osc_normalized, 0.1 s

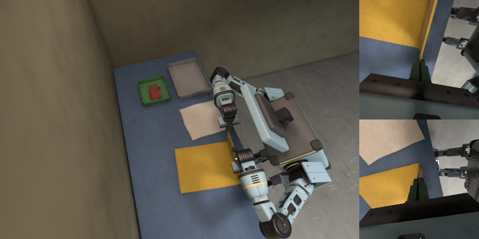R 353 -130 989, -13 0 -99, -99 0 13, 2. L 352 145 983, -13 1 -99, -99 0 13, 2. Base. Camera 714 537 2179, -6 -55 -83, -99 16 -4

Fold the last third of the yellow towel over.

[0.041, -0.005, -0.080, 0.001, -0.023, 0.000, 1.00, 0.045, 0.000, -0.080, 0.002, -0.024, -0.003, 1.00, 0.000, 0.000, 0.000]
